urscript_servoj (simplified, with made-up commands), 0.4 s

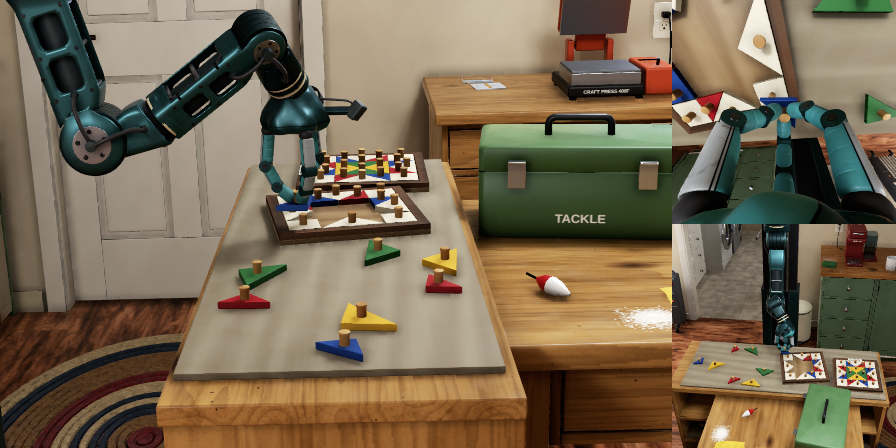R joints -4 7 120 30 -98 140, 427 77 982, 0 -1 -100, -56 -83 1, 8, tips 0 -12 152, 11 6 152, -11 6 152. Torso joints 786. Base. Camera 524 -1511 1407, -3 96 -29, 100 2 -3
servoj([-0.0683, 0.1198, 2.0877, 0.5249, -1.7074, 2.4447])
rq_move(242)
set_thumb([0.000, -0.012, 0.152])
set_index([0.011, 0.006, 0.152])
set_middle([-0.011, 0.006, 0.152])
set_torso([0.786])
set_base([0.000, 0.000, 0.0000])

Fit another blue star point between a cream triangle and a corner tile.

servoj([-0.1878, 0.1878, 1.9677, 0.5865, -1.7155, 2.3382])
rq_move(255)
set_thumb([0.000, -0.006, 0.149])
set_index([0.004, 0.002, 0.148])
set_middle([-0.004, 0.002, 0.148])
set_base([0.000, 0.000, 0.0004])
